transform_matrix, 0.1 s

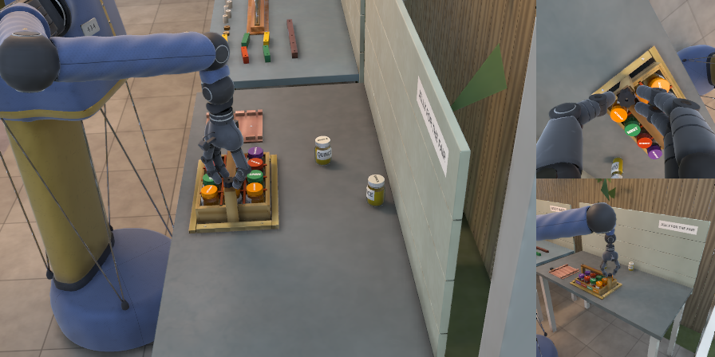R 659 -362 159, 0 0 -100, -90 43 0, 33, tips 0 -29 177, 15 27 178, -15 27 178. Base. Camera 1214 -1734 1185, -25 78 -58, 96 27 -6
matrix: -0.429 -0.903 -0.002 0.659 -0.903 0.429 0.002 -0.362 -0.001 0.003 -1.000 0.159; gripper: 0.033; thumb: 0.000 -0.029 0.177; index: 0.015 0.027 0.178; middle: -0.015 0.027 0.178
base: 0.000 0.000 0.000

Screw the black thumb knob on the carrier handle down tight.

matrix: -0.033 -0.999 0.001 0.659 -0.999 0.033 -0.001 -0.361 0.001 -0.001 -1.000 0.159; gripper: 0.034; middle: -0.015 0.028 0.178
